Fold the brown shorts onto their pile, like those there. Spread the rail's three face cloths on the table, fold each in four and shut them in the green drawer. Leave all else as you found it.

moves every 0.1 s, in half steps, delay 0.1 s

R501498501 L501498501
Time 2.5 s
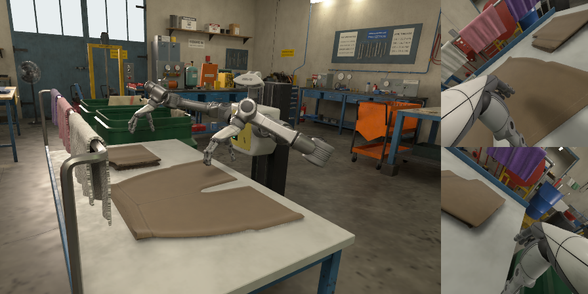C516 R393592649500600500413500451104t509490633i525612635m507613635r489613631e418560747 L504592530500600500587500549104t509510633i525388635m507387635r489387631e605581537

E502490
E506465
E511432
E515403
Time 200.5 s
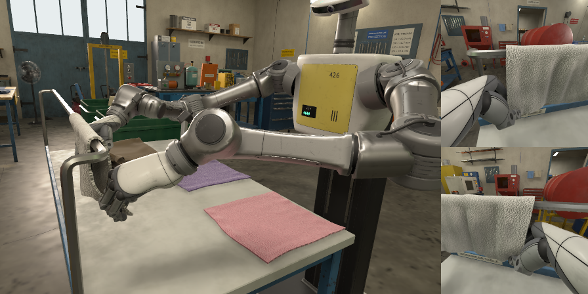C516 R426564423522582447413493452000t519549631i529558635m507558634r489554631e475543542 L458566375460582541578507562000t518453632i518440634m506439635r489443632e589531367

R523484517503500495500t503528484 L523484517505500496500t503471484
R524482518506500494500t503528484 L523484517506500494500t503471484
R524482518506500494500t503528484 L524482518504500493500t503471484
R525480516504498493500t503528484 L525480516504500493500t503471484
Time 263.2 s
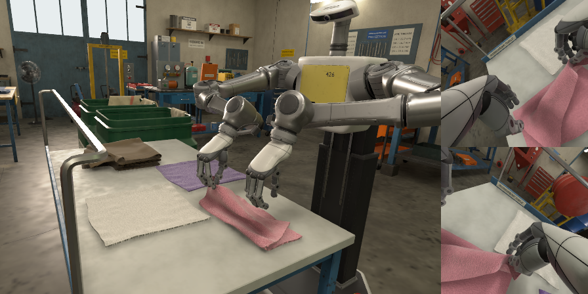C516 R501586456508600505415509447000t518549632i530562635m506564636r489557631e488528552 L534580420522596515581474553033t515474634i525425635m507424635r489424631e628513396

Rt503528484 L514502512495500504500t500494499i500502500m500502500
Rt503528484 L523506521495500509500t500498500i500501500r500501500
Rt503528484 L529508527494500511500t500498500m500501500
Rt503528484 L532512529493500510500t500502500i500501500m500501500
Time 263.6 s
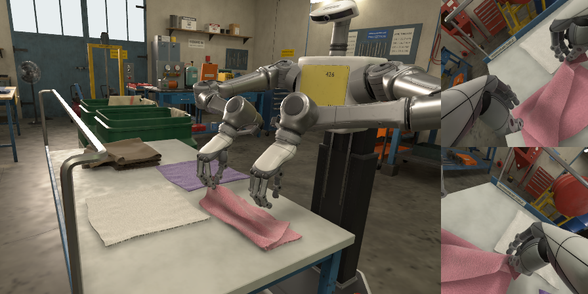C516 R501586456508600505415509447000t518549632i530562635m506564636r489557631e488528552 L538581423517598511582480554029t515471634i525426635m507426635r489426631e633515396

Rt503528485 L533516532493500510500
Rt503528485 L533522532493500510500t500501500
Rt503528484 L534526530493500510500
Rt503528484i492479491 L532528529493502512500
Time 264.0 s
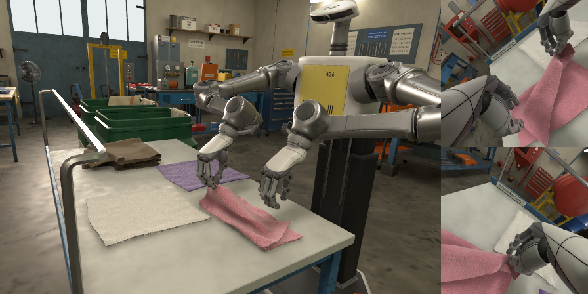C516 R501586456508600505415509447000t518549632i530562635m506564636r489557631e488528552 L544586429509599506583489555029t515472634i525427635m507427635r489425631e638520396

Rt503528484 L529530527493502512500
Rt503528485 L523532524492500511500
Rt503528485 L519534519493500510500
Rt503528484 L516532516493500510500e514532508
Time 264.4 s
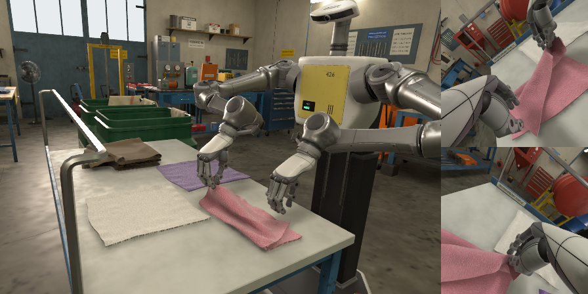C516 R501586456508600505415509447000t518549632i527563636m507564635r489557631e488528552 L549593433501600500584499555029t515472634i525427635m507427635r489425631e644529398

Rt503528484 L513530514494500511500
Rt503528484 L509526512494500511500
Rt503528484 L505522507493500508500
Rt503528484 L504516505494500506500
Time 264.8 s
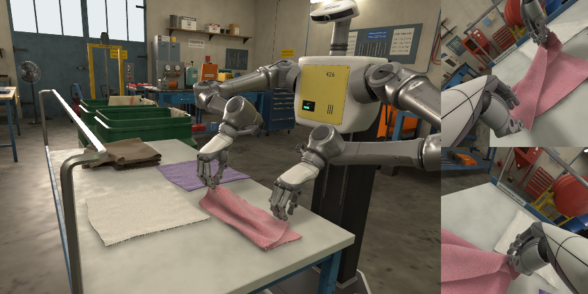C516 R501586456508600505415509447000t518549632i527563636m507563635r489557631e488528552 L551598435494600496584508554029t515472634i525427635m507427635r489425631e646535399

Rt503528484
Rt503528484
Rt503528484
Rt503528484
Rt503528484 L499500502
Rt503528484 L498504504
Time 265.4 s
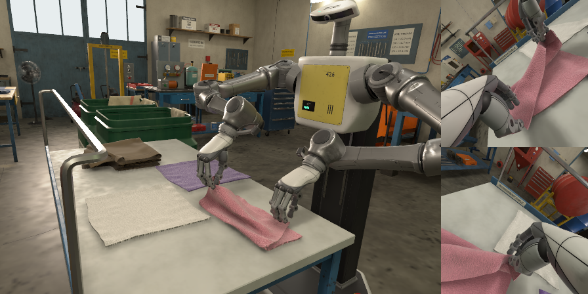C516 R501586456508600505415509447000t518549632i527563636m507563635r489557631e488528552 L551600435493600494583509554029t515472634i525427635m507427635r489425631e647536400

Rt503528484 L498510504
Rt503528484 L498514504503500499500
Rt503528484 L497514505
Rt503528484 L497510505
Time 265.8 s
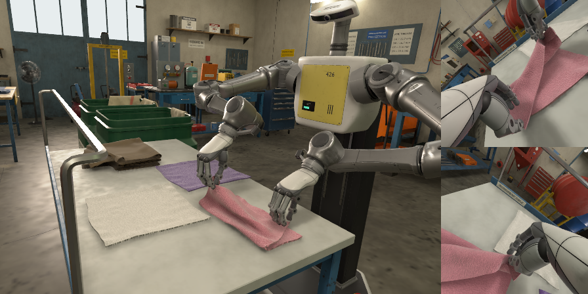C516 R501586456508600505415509447000t518549632i527563636m507563635r489557631e488528552 L550603435493600496583508554029t515472634i525427635m507427635r489425631e647538400

Rt503528484 L499506502
Rt503528484 L499502502
Rt503528484
Rt503528484 L501498503
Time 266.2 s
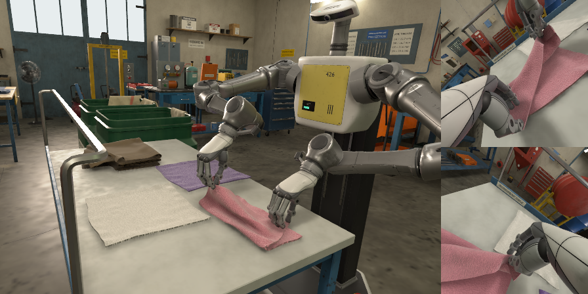C516 R501586456508600505415509447000t518549632i527563636m507563635r489557631e488528552 L550604435493600496583508555029t515472634i525427635m507427635r489425631e646539401

Rt503528484
Rt503528484 L501500503
Rt503528484 L501502503
Rt503528484 L499504502
Rt503528484 L499504502
Rt503528484 L501504503
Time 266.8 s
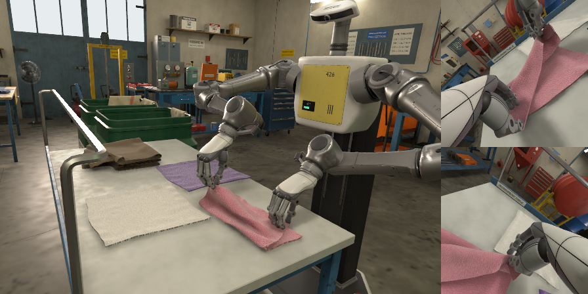C516 R501586456508600505415509447000t518549632i527563636m507563635r489557631e488528552 L550605435493600496583508555029t515472634i525427635m507427635r489425631e646539401

Rt503528484 L501504503
Rt503528484 L501504503
Rt503528484 L501504503
Rt503528484 L501504503m500499500
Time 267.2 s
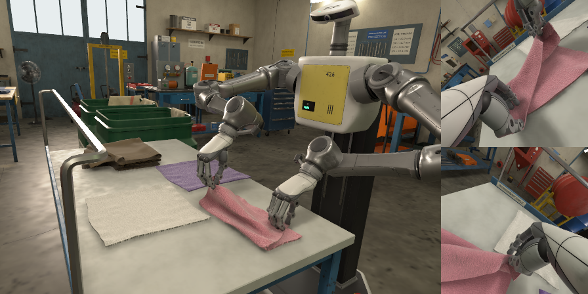C516 R501586456508600505415509447000t518549632i527563636m507563635r489557631e488528552 L550606435493600496583508554029t515472634i525427635m507427635r489425631e646540401

Rt503528484
Rt503528484 L499504502t500498500i500502500m500502500r500503500
Rt503528484 L497504501t501492498i500504499m500503499r500506500
Rt503528484 Lt502480494i499510497m500506498
Rt503528484 L497502501t503468488i498517495m499509497r500504500
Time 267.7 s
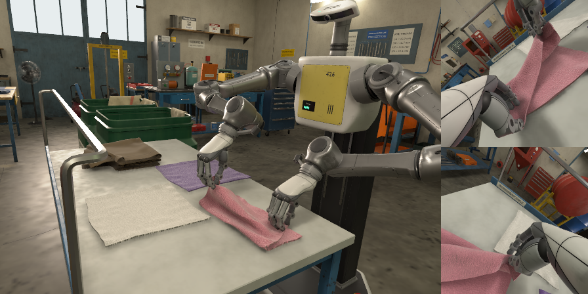C516 R501586456508600505415509447000t518549632i527563636m507563635r489557631e488528552 L549606435493600496583508554023t516468633i525429635m507429634r489429631e646540401

Rt503528484 L497502501t503470487i498517494m499509497r500502500
R501498503t503528484 L498502499t501480491i499513496m500508498r500502500
Rt503528484 L498502499t500488495i499512496m500506499r500504500
Rt503528484 L496500500t500488495m500505499
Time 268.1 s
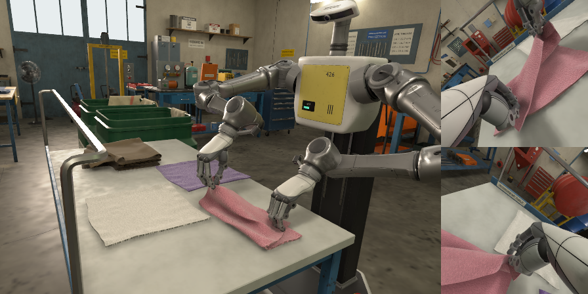C516 R501586456508600505415509447000t518549632i527563636m507563635r489557631e488528552 L549606434493600496583508554000t520445626i524438633m506438632r489433631e646540401

Rt503528484 L496500500t496518509i501495503m500495504r500501500
Rt503528484 Lt497515508i501498503m500498504r500503500
Rt503528484 L498500499t498511506i501499502m500499503r500504500
Rt503528484 L496504498t499502502i501502501m500502501
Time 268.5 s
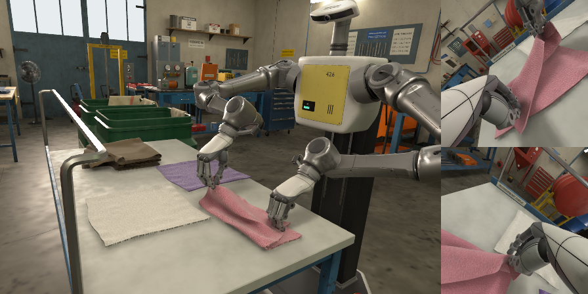C516 R501586456508600505415509447000t518549632i527563636m507563635r489557631e488528552 L548606434493600496583508554000t518454632i524438635m506439634r489437631e645540401

Rt503528484 Li500503501m500503501r500505500
Rt503528484 L499504502t500500501m500503501r500504500
Rt503528484 Lt500499501i500504500m500503501r500505500
Rt503528484 Lt500498501i500506500m500504500r500505500
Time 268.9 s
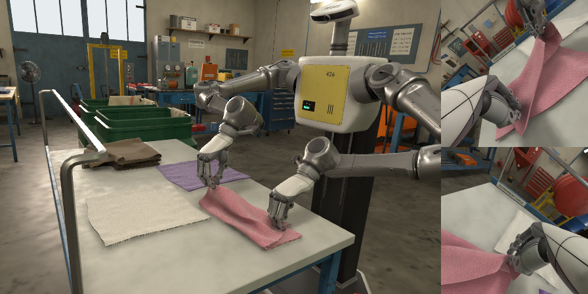C516 R501586456508600505415509447000t518549632i527563636m507563635r489557631e488528552 L547606434493600496583509554000t518455634i524442636m506442635r489442631e645540401

Rt503528484 L502504501t500497500m500505500r500505500
Rt503528484 Lt501495500i500506499m500505500r500504500
Rt503528484 Li500504499m500501499
Rt503528484 Lt502482493i497511496m500505497
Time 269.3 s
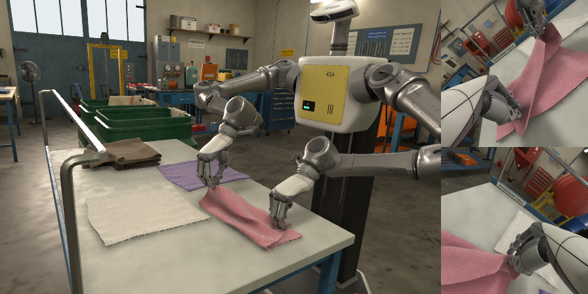C516 R501586456508600505415509447000t518549632i527563636m507563635r489557631e488528552 L547605434493600496584509554000t518455635i526444636m506446636r489448631e645540401

Rt503528484 Lt504468485i495519492m500509495
Rt503528484 Lt505461478i494523488m499512494
Rt503528484 Lt505463479i494524488m499509495
R501498503t503528484 L502502501500504500500t505464479
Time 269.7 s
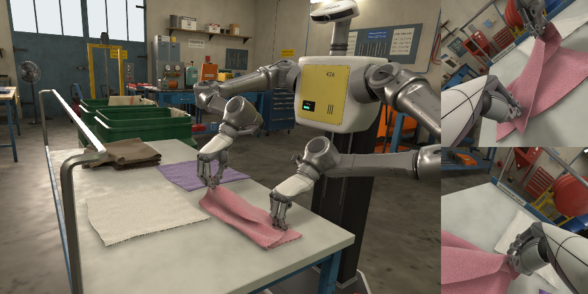C516 R501586456508600505415509447000t518549632i527563636m507563635r489557631e488528552 L547606434493600496584508554000t518450634i525443636m505452633r489448631e645540401

R503500506t503528484 L499494502501512498500t504466481
R509502509499500502500t503528484 L499484502499518497500t504467481i492525488m500502499
R509504512496500503500t503528484 L498476499499520497500t504467481
R513504514495500504500t503528484 L499470497501522498500t504467481
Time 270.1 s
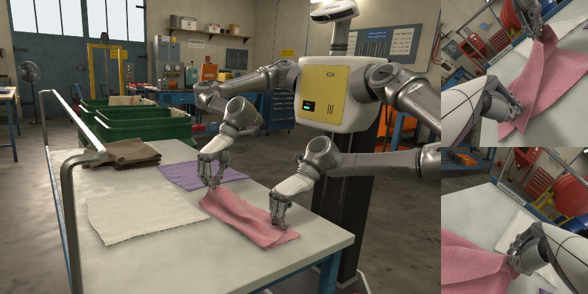C516 R502587456507600504415508447000t518549632i527563636m507563635r489557631e488529553 L547604433494600496588507546000t519447633i527443637m506454631r489448631e646535400

R514506517t503528484 L498468495501522498500t504468481
R514506517498500504500t503528484 L497470489501520498500t504468481
R512506516498500504500t503528484 L494476485501520498500t504468482
R513506514498500504500t503528484 L492480482501518498500t499507502i497502499m501491505r500496500
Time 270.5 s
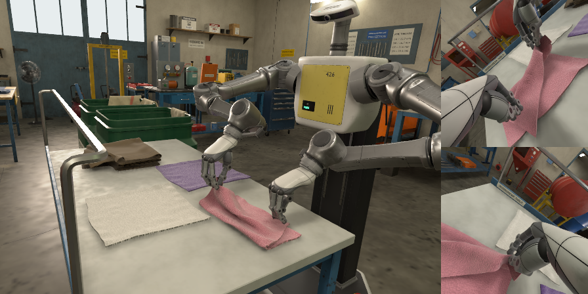C516 R504588459504600502415504447000t518549632i527563636m507563635r489557631e488531555 L547598431495600498594506532000t519447633i527443637m506454631r489448631e649527398

R513506514498500504500t503528484 L492482477
R511504513498500504500t503528484e499500502 L494486478500504500500i498503499m501492504r500497500
R509504512498500504500t503528484 L495490479t499504500i499503499m500493503
R507502508t503528484 L494492485
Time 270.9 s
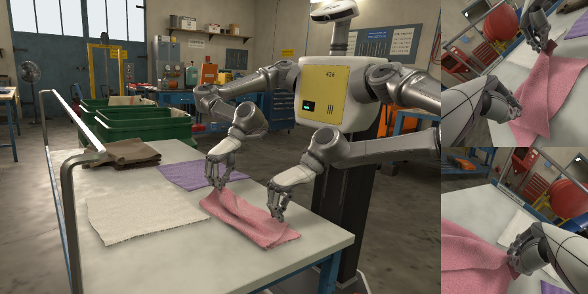C516 R506590461501600500415501447000t518549632i527563636m507563635r489557631e488532556 L545595427495600498597505526000t518451634i526441637m506452632r489445631e650522397

Rt503528484 L497494494t500502500i499504499
Rt503528484 Lt500501500i499504499m500494503
Rt503528484 Lt500500499
Rt503528484 Lt500501500
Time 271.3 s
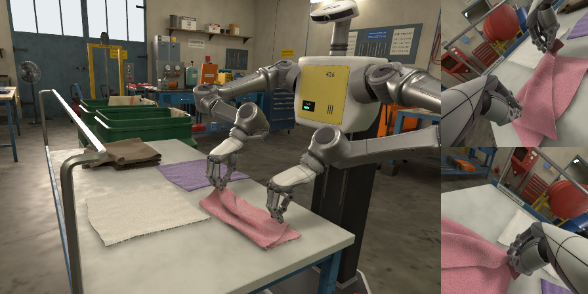C516 R507590462501600500415501447000t518549632i527563636m507563635r489557631e488532556 L544595425495600498596505526000t518451633i526442637m506451633r489445631e649521397

R501498503499500502500t503528484 Lt500500499
Rt503528484 Li499504498
Rt503528484 Lt500501500i499503499m500494503r500499500
Rt503528484 L502500508t498509501i501492501m500489503r500492501
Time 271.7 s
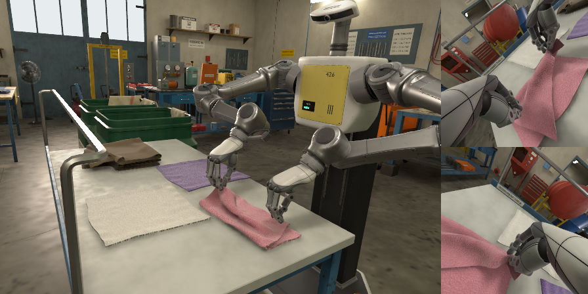C516 R507590462500600500415500447000t518549632i527563636m507563635r489557631e488533556 L544595425495600498596505526000t518452632i526443636m506451633r489445631e649521397

Rt503528484 L504500514501498503500t497520501i501486501m500477503r500482501
Rt503528484 L504500518t496524501i501481500m500476502r500479501
Rt503528484 L503500520499498502500t497517500i499485499m500483500r500486499e493508501
Rt503528484 L503502520499498502500i499492499e493508501
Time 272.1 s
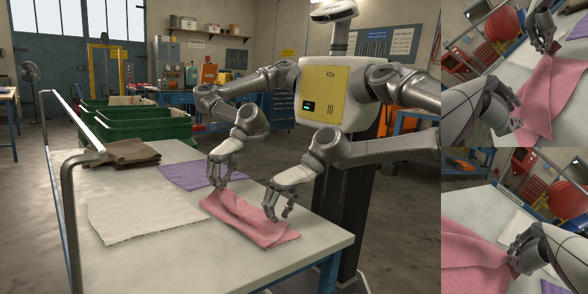C516 R507590462500600500415500447000t518549632i527563636m507563635r489557631e488532556 L545595428494600498596506527033t515474634i526425637m506425636r489424632e650523397

Rt503528484 L505504521499498502500i499498499
Rt503528484 L506508522499498502500
Rt503528484 L505510521499498502500
Rt503528484 L504512518499498502500t500499501m501501500
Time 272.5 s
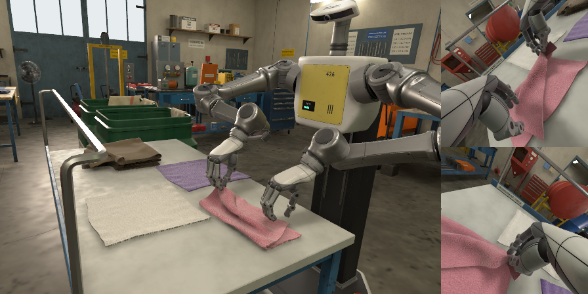C516 R507590462500600500415500447000t518549632i527563636m507563635r489557631e488532556 L546597431492600498596508529037t514477633i525423636m506423635r489423631e649526398

Rt503528484 L504512518499498502500
Rt503528484 L503514515499498502500
Rt503528484 L502514513499498502500
Rt503528484 L503514511499498502500
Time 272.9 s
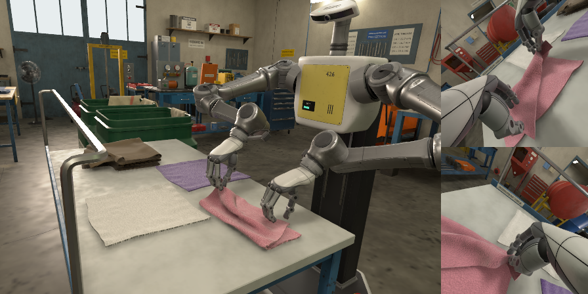C516 R507590462500600500415500447000t518549632i527563636m507563635r489557631e488532556 L546600434491600497595509530036t514476634i525423636m507424635r489423631e649531399

Rt503528484 L504512509
Rt503528484 L502510505499498502500
Rt503528484 L502508505
Rt503528484
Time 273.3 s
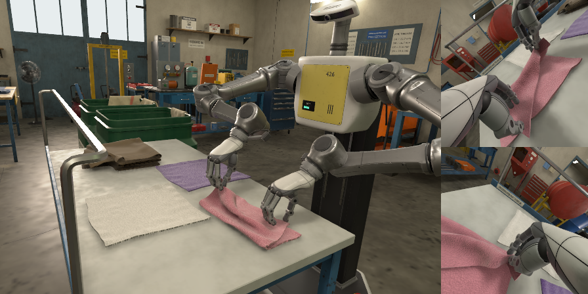C516 R507590462500600500415500447000t518549632i527563636m507563635r489557631e488532556 L547603435490599497594510531036t514475634i525423636m507424635r489423631e649534399

Rt503528484
Rt503528484
Rt503528484
Rt503528484 L499500502
Rt503528484 L499502502
Rt503528484 L501504503
Rt503528484 L501506503
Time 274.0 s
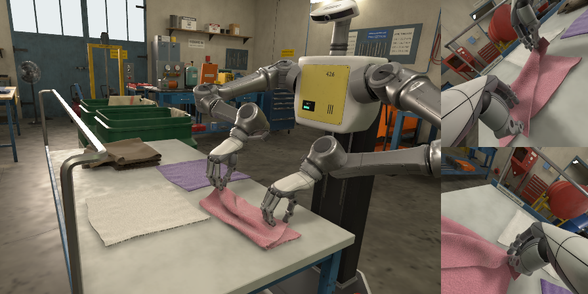C516 R507590462500600500415500447000t518549632i527563636m507563635r489557631e488532556 L546603435490599497595510531036t514475634i525423636m507424635r489423631e649535400

Rt503528484 L499506502
Rt503528484 L499506502
Rt503528484 L499506502
Rt503528484 L501504503
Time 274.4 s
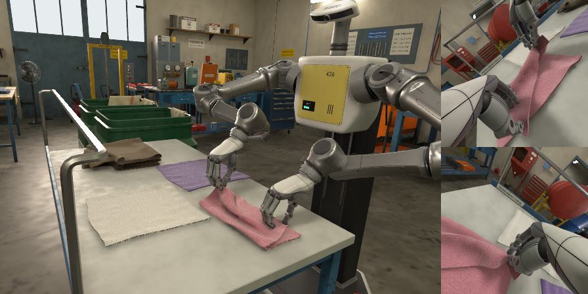C516 R507590462500600500415500447000t518549632i527563636m507563635r489557631e488532556 L546605435490599497595510531036t514475634i525423636m507424635r489423631e649536400

Rt503528484 L501504503
R501498503t503528484 Li499500500
Rt503528484
Rt503528484 Lm500499500
Rt503528484 L502504501
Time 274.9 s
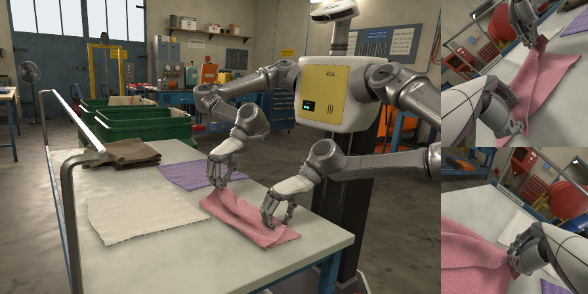C516 R507590462500600500415500447000t518549632i527563636m507563635r489557631e488532556 L546605435490599497595510531036t514475634i525423636m507423635r489423631e649536400

Rt503528484
Rt503528484 Li500501500
Rt503528484
Rt503528484 Li500501499
Rt503528484 Lt500498500i500502500m500502500r500502500
Rt503528484 Lt500494499i500504499r500505500
Rt503528484 Lt501487497i500508499m500503499r500506500
Rt503528484 L499504502t501482496i499510498m500505499r500505500
Rt503528484 Lt502480494i499512497m500506498r500503500
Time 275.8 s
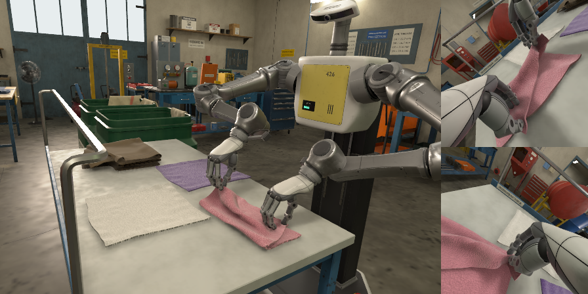C516 R507590462500600500415500447000t518549632i527563636m507563635r489557631e488532556 L546606435490599497595510531024t516468633i525428635m507426635r489428631e649536400

Rt503528484 L501502503t501484495i499511497m500506499r500503500
Rt503528484 Lt500492498i500507498r500503500
Rt503528484 L502504501t498500501i500503500r500503500
Rt503528484 Lt498504502i500501501m500501501r500503500
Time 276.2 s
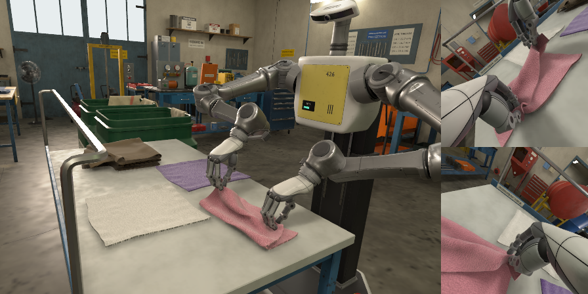C516 R507590462500600500415500447000t518549632i527563636m507563635r489557631e488532556 L546606435490599497594511531007t518456630i525434634m507431634r489432631e649537400

Rt503528484 Lt498505502r500503500
Rt503528484 L502506501t498505502
Rt503528484 Lt498506502i500499500r500499500
Rt503528484 L504504502t498508503i500497501m500501501r500497500
Rt503528484 Lt499505502i500499501m500499501r500501500
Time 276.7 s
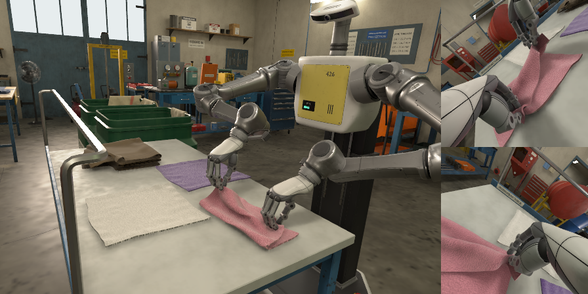C516 R507590462500600500415500447000t518549632i527563636m507563635r489557631e488532556 L546606435490599497594511531010t517460632i524435634m507432634r489434631e649537400

Rt503528484 Lt499499500i500502500m500501500r500503500
Rt503528484 Lt500496499i500505499m500502499r500505500
Rt503528484 Lt500492498i500506498m500503499
Rt503528484 L502506501t501487495i499509497m500505498
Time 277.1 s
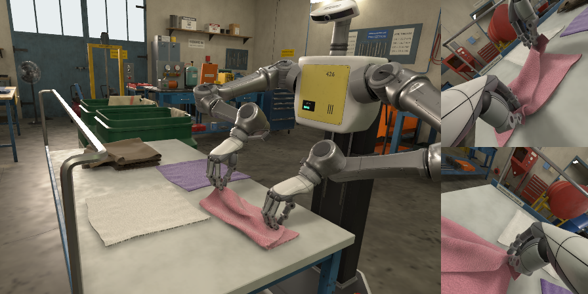C516 R507590462500600500415500447000t518549632i527563636m507563635r489557631e488532556 L546606435490599497594511531009t517459632i525436635m507432635r489437631e649537400

Rt503528484 Lt501481492i498513495m500507497
Rt503528484 Lt502474488i497517494m499509497
Rt503528484 Lt502474487i497517493m499509497
Rt503528484 L504506502t503474487i498518492r500501500
Rt503528484 Lt503473486i498519492m500509497r500502500
Rt503528484 L502506501t503473486
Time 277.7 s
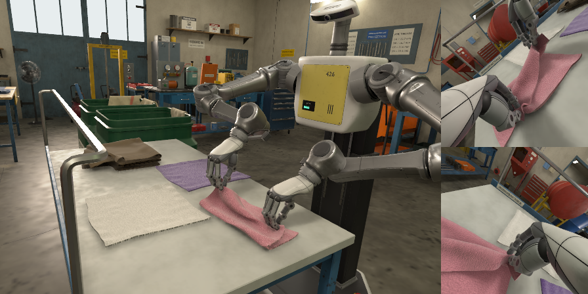C516 R507590462500600500415500447000t518549632i527563636m507563635r489557631e488532556 L546606435490599497594511531002t518454631i524437635m506436634r489439631e649537400

Rt503528484 Lt503473486i497520492m500509497
Rt503528484 Lt503473486r500501500
Rt503528484 L502504501t503472486
Rt503528484 Lt503472486m500509497r500502500
Rt503528484 Lt503472485i497521491
Rt503528484 Lt503472485m500510496
Rt503528484 Lt503472485
Rt503528484 Lt503471485
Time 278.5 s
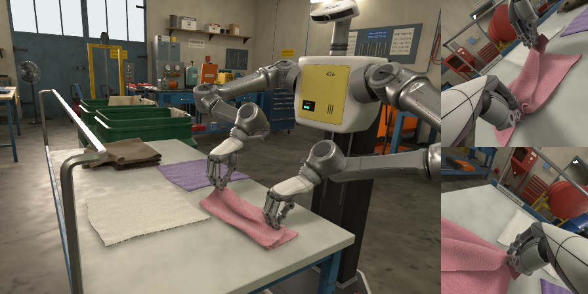C516 R507590462500600500415500447000t518549632i527563636m507563635r489557631e488532556 L546606435490599497595511531001t518454632i522437635m506437634r489441631e649537400

Rt503528484 Lt503471485
Rt503528484 Lt503471485r500501500
Rt503528484 Lt503471485i499522491
Rt503528484 L501498503500500500500t503471485
Rt503528484 L502498501t503471485
Rt503528484 L504496500501500498500t503471485
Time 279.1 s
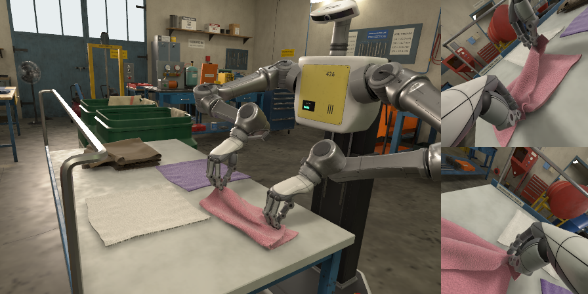C516 R507590462500600500415500447000t518549632i527563636m507563635r489557631e488532556 L546605435490599497595511531000t518454632i518438635m506438634r489442631e649536400

Rt503528484 L504490500t503471485
Rt503528484 L504484500t503471485
Rt503528484 L504478500501500498500t503471485
Rt503528484 L504476500t503471485
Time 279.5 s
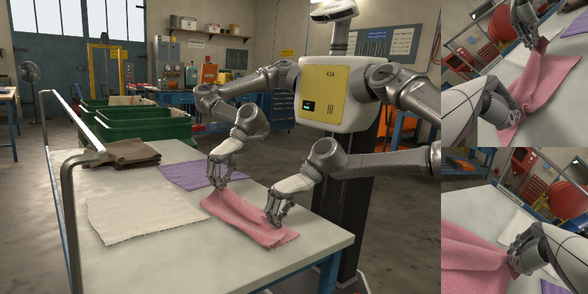C516 R507590462500600500415500447000t518549632i527563636m507563635r489557631e488532556 L547603435491600498595509531000t518454632i518438635m506438634r489442631e650534399

Rt503528484 L502476501499502497500t503471485
Rt503528484 L502480501t503471485r500501500
Rt503528484 L502484501t503471485
Rt503528484 L502488501t503471485
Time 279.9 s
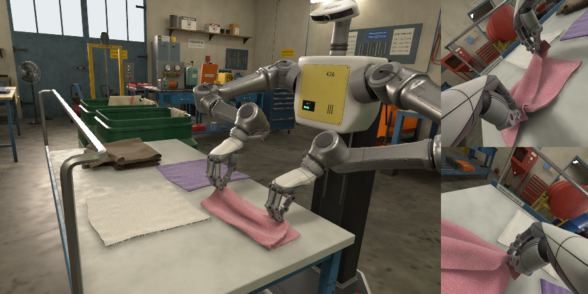C516 R507590462500600500415500447000t518549632i527563636m507563635r489557631e488532556 L547599434492600498595508530000t518454632i518438635m506438634r489443631e650530399

Rt503528484 Lt503471485i503522491
Rt503528484 Lt503471484m500509496
Rt503528484 Lt503471484
Rt503528484 Lt503470484
Rt503528484 Lt503470484
R503498504t503528484 L503498504t503470484
R504500505t503528484 L506500506t503470484
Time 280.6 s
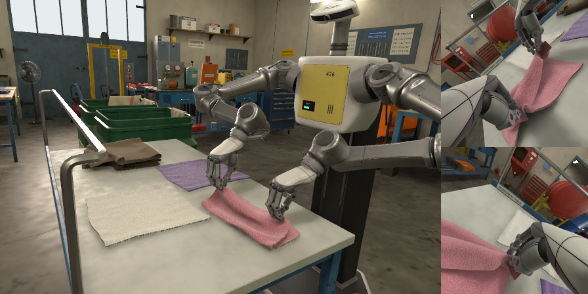C516 R507590462500600500415500447000t518549632i527563636m507563635r489557631e488532556 L547598434492600498595508530000t518454632i518438635m506439634r489443631e650530398

R506502506t503528484 L510500507500498500500t503470484
R509502509t503528484 L510502510t503470484
R510502510t503528484 L512504511500498500500t503470484
R510502510t503528484 L514506512500498500500t503470484
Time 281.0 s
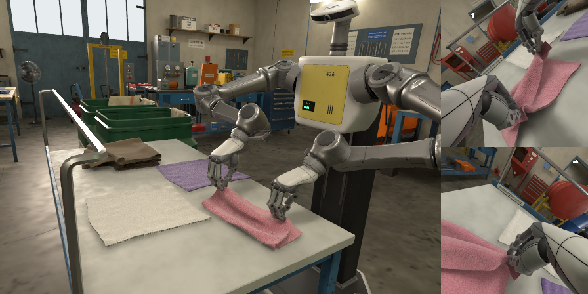C516 R508591463500600500415500447000t518549632i527563636m507563635r489557631e488533556 L549599436492600498595508531000t518454632i518438635m506439634r489443631e651531399

R511504508t503528484r500499500 L514506512t503470484
R513504509t503528484 L512508511500498500500t503470484
R513502509t503528484 L510508510500496500500t503470484
R511502508500498500500t503528484 L509508509t503470484
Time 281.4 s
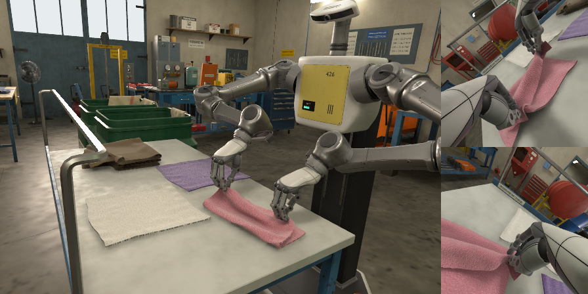C516 R511592464500600500415500447000t518549632i527563636m507563635r489556632e489535556 L552601437492600498594509532000t518454632i518438635m506439634r489443631e653533400

R510502507t503528484 L509506509498498499500t503470484
R508502507t503528484 L508506507498498499500t503470484
R506502506t503528484 Lt503472486
Rt503528484 L504502505t501483493i504516494m500505498r500497500
